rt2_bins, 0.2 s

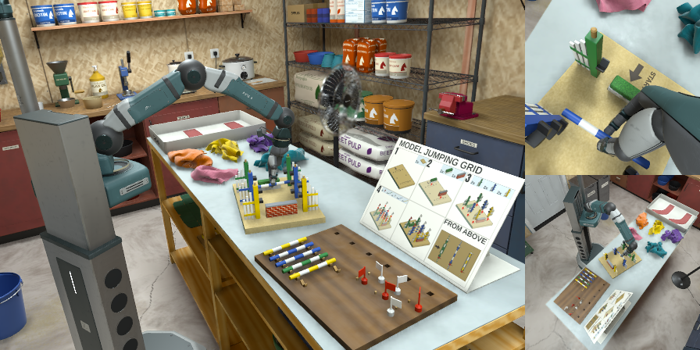R 468 -352 78, -59 -28 -76, 53 57 -63, 0, tips 15 35 125, 16 57 126, 6 44 68. Base. Camera -702 -1179 684, 74 55 -37, 57 -82 -7

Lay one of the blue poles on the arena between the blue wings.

0 128 128 126 128 128 128 254 128 128 128 128 128 128 128 128 128 128 128 128
